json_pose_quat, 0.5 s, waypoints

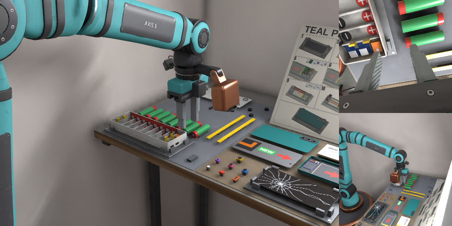R 588 -311 862, -1 0 -100, 82 -58 -1, 42. Camera -405 -367 1337, 90 10 -41, 10 -100 -2
{"arm": {"position": [0.588, -0.311, 0.862], "rotation": [0.002, -0.889, -0.459, 0.003], "gripper": 0.042}}

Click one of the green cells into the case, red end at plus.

{"arm": {"position": [0.626, -0.343, 0.855], "rotation": [-0.001, -0.889, -0.458, 0.002], "gripper": 0.076}}
